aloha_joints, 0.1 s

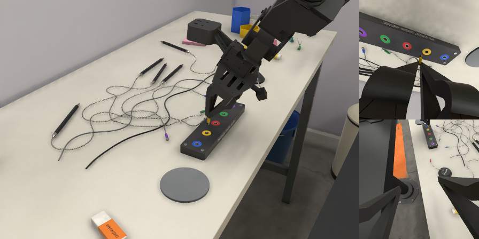R joints 29 1 113 46 55 88, 347 -171 182, -4 66 -75, 99 11 5, 66. L joints 47 17 112 -40 40 84, 415 211 59, 48 8 -87, -15 99 1, 4. Camera 140 701 392, 49 -69 -53, -82 -57 0
[0.822, 0.303, 1.963, -0.690, 0.700, 1.467, 0.06, 0.508, 0.018, 1.977, 0.810, 0.966, 1.530, 1.00]

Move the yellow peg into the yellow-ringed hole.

[0.806, 0.293, 1.998, -0.707, 0.666, 1.478, 0.00, 0.508, 0.018, 1.977, 0.810, 0.966, 1.530, 1.00]
